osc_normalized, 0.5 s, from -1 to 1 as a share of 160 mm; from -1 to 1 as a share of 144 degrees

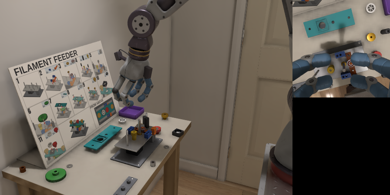R 790 60 158, 21 -5 -98, -25 -97 -1, 26, tips 18 -21 131, 18 21 131, -18 21 131, -18 -21 131. Base. Camera 396 762 495, 41 -83 -37, -90 -44 -1

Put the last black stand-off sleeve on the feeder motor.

[0.120, -0.374, -0.249, 0.000, -0.054, 0.167, 0.59, 0.000, 0.000, 0.000, 0.000, 0.000, 0.000, 0.000, 0.000, 0.000, 0.000, 0.000, 0.000, 0.000, 0.000, 0.000]
